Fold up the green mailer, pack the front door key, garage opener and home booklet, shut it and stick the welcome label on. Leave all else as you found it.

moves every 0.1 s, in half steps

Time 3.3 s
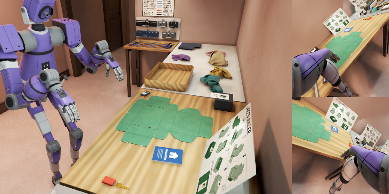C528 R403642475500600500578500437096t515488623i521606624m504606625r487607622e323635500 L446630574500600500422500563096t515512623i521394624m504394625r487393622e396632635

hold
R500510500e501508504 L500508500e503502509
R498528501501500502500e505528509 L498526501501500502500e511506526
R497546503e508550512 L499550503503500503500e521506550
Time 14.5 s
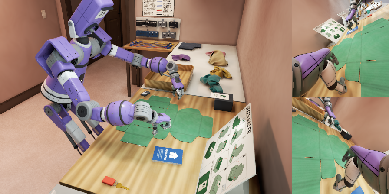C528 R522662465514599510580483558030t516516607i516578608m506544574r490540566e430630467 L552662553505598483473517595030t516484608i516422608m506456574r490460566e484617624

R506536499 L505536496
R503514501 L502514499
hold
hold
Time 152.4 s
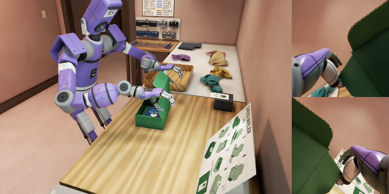C528 R526625469563577487575436485049t510515624i521579625m504579625r488580622e404619470 L549625553561576479428564525049t509485624i521421625m504421625r487420621e505618644

R478506537500484500500t507499501 L460506480498514501500t507501501e498502501
R485508544502476506500t509499501 L461508472502522506500t510501501
R492510546502470513500t509499501 L468510467505528514500t510500501
R494506542508466517500t508500500e503426468 L474506469504534519500t508500500
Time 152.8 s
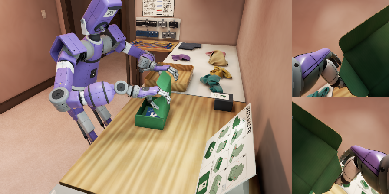C528 R522627477561579497579439498051t514513624i521579625m504579625r488580622e400613466 L541627548554579472430561537051t515487624i521421625m504421625r487420621e506617646

R492500536510466517500e506416468 L475500474500536520500t506499500
R489494528513466518500t504501500e509426476 L475492476497536520500
R492494526517466520500t502501500e520460490 L479492476495536524500t502499500
R503496528520464523500e541494504 L488496474496538528500t501498500
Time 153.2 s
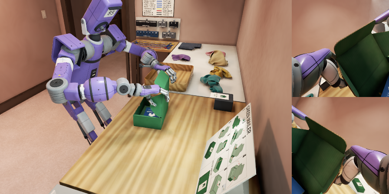C528 R519627484548586518585450513052t517512624i521579625m504579625r488580622e403600461 L535627543532586460434551555052t517488625i521421625m504421625r487420621e507611650

R509496528517466520500t502503500e547512512 L495498476498532527500
R506496518511480512500t502503500 L500498487496518515500t501497500
R500498507t501503500 L499498496t500494500i500503500m500501500
Rt500507500i500497500m500499500r500494500 Lt500489499i500505499m500502500
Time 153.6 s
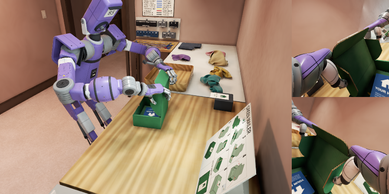C528 R520626488536588531587456523053t516512624i521579625m504579625r488580622e409601463 L534626539516588455437544564052t515488624i521421625m504421625r487420621e508607652

R500500503500500500500t500511499i500495500m500498500 Lt500489499i500506499m500503500r500506500
Rt501512499i500494500m500497500 Lt501491499r500508500
Rt501509499m500497500r500497500 Lt502494500i500502500m500502500r500508500
Rm500497500r500497500 Lr500505500
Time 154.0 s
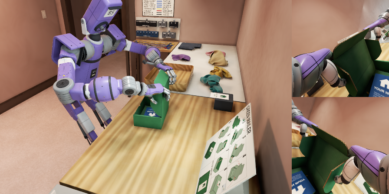C528 R520626488536588531587456524044t513517624i521575625m504576625r488574622e409601463 L534626539516588455437544564043t513483624i521426625m504424625r487427622e508607652

R495500504t502505500r500496500 L494500499t502497500
R487500510t502504500 L485500496m500501500r500502500
R474508515t502503500m500499500r500498500 L470506497
R456522518r500498500 L452520503t503498500
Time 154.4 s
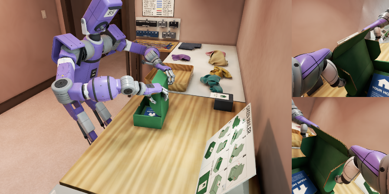C528 R517627490536588531587456524041t512518624i521574625m504574625r488570622e406601462 L531627539516588455437544564042t512483624i521427625m504425625r487430621e508608651

R448534517t503502500r500499500 L446534511
R449542516t503501500 L448542514i500499500
R457548512t503495500i500506500m500506500r500511500 L457548512t504503501i500494501m500495501r500490500
R467548510t504494500i500507500 L467548510i500493501
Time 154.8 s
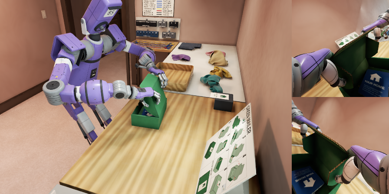C528 R508635492536588531587456523042t513518624i521576625m504575625r488571622e397603462 L521634541516588455437544564044t513483624i521425625m504424625r487429622e504613654

R481534504t504494501i500506500 L482534506t504504500m500496500
Rt504496501 Lt504502500i500497500
L498504501
Rt503500500i501498500 Li500501500
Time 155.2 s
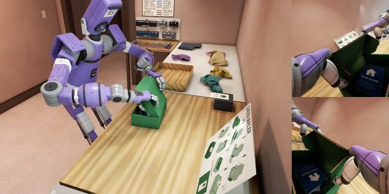C528 R505639493536588531587456523055t515511625i521583625m504580625r488580622e394604462 L518639542516588455437544564053t515487625i521418626m504421625r487420621e502615655

hold
Rt502502500i501497500
R496504501 L498506501t502499500i500503500
R492512499t502503500i500496500 L495516504
R489524496 L492526509i500504499
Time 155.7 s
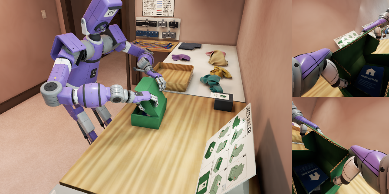C528 R504640493536588531587456523054t516512625i522582625m504580625r488580622e394605462 L518640543516588455437544564053t516487625i521418626m504421625r487420621e501615656

R488526494t501503500i499495500 L493526510t501498499
R494516495i499494500 L495516506
Rt501504500 L498506501t501497500i500505500
R500502500i500493500
